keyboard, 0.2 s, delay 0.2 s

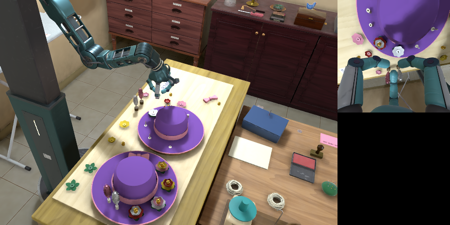R -2 839 1034, 0 100 0, -93 0 -37, 21, tips 0 -19 136, 16 9 136, -16 9 136. Base. Camera 1001, 4 68 74, 100 -5 0

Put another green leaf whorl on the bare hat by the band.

B 0 0 -2.0
